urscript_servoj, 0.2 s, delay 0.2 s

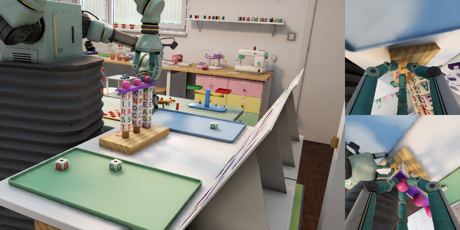R joints 136 5 -137 108 151 -57 169, 429 -46 213, 0 0 -100, 0 -100 0, 22, tips 0 -18 146, 17 10 146, -17 9 147. L joints 71 40 -94 125 78 -55 -66, 397 3 53, 11 -61 -79, 98 18 0, 22, tips 0 19 147, 16 -10 146, -16 -9 147. Torso joints 346. Base. Camera 701 -1089 395, -16 95 -28, 98 18 5
servoj([2.3731, 0.0798, -2.3958, 1.8811, 2.6378, -0.9897, 2.9497]) # right
rq_move(216) # right
set_thumb([0.000, -0.018, 0.146]) # right
set_index([0.017, 0.010, 0.146]) # right
set_middle([-0.017, 0.009, 0.147]) # right
servoj([1.2363, 0.6972, -1.6384, 2.1774, 1.3541, -0.9602, -1.1556]) # left
rq_move(215) # left
set_thumb([0.000, 0.019, 0.147]) # left
set_index([0.016, -0.010, 0.146]) # left
set_middle([-0.016, -0.009, 0.147]) # left
set_torso([0.346])
set_base([0.000, 0.000, 0.0000])

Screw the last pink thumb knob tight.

servoj([2.3128, 0.1387, -2.3074, 1.8761, 2.5590, -1.0845, 2.7073]) # right
rq_move(199) # right
set_thumb([0.000, -0.023, 0.146]) # right
set_index([0.021, 0.013, 0.146]) # right
set_middle([-0.022, 0.012, 0.147]) # right
servoj([1.2353, 0.6972, -1.6386, 2.1757, 1.3539, -0.9593, -1.1577]) # left
rq_move(212) # left
set_index([0.020, -0.010, 0.147]) # left
set_base([0.000, 0.000, 0.0002])
